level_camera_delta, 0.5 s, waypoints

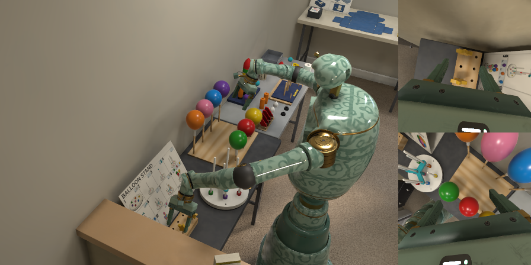R 254 1152 1714, -34 93 -14, -39 0 92, 109. L -42 1359 1064, -22 88 -42, -88 0 48, 72. Base. Camera 1497, 2 62 78, 100 -4 0

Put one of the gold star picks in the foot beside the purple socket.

R500500500 L494509481498498502500 B500500500
